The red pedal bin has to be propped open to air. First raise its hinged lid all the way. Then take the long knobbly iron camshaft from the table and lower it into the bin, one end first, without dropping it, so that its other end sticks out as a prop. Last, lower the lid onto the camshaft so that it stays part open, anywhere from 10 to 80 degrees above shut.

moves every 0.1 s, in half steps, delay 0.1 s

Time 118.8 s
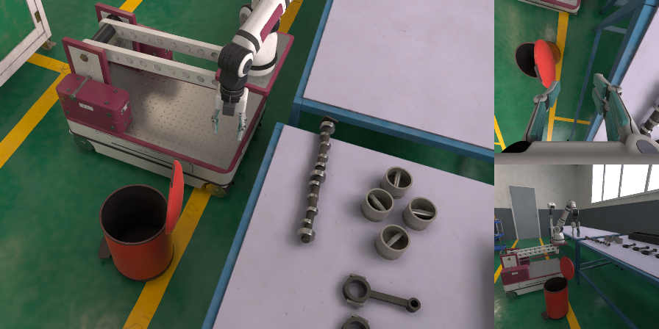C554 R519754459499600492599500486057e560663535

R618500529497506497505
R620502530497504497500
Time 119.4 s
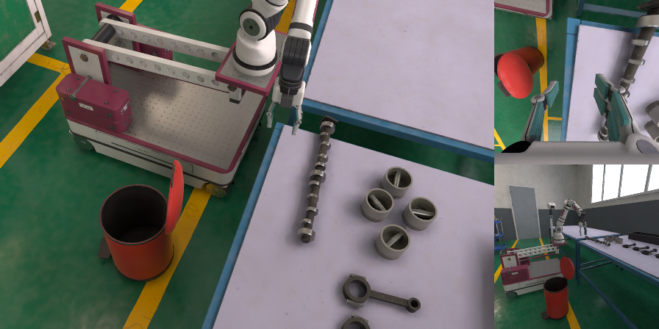C554 R559755468502599487598496481062e568657555

R618500529495504496500e532504537
R606500526497504497500
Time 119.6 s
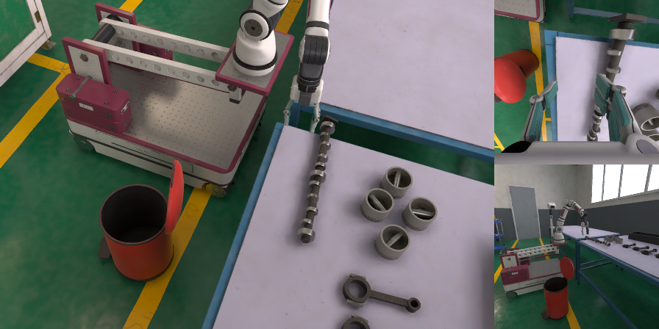C554 R572756472502599486598495479065e570657559

R588500523
R564498518
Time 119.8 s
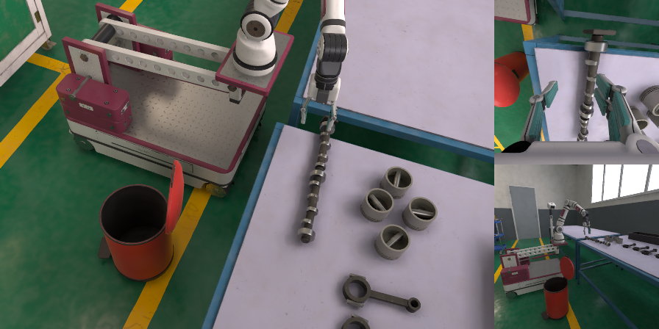C554 R584756475503599485597494478065e575658563

R541498510
R517496505
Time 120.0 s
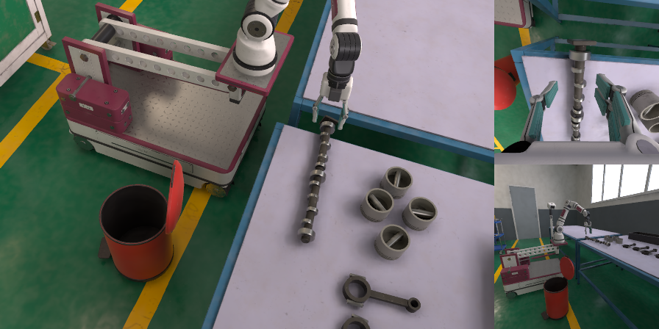C554 R592756477503599485597494477065e577659564

hold
hold
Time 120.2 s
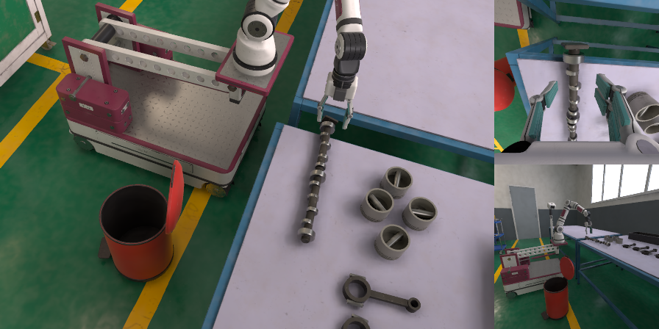C554 R594756477503599485597494478065e578659565

hold
hold
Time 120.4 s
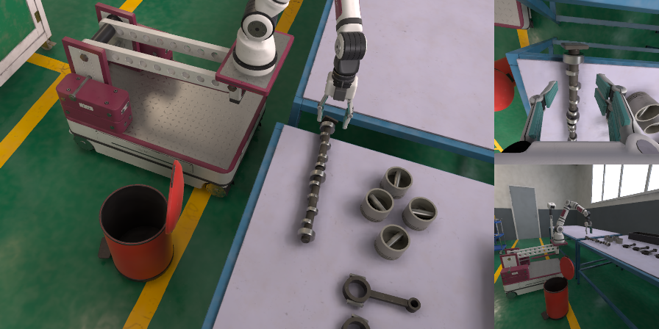C554 R594756477503599485597493478065e578659565

hold
R498498499
hold
R498496499
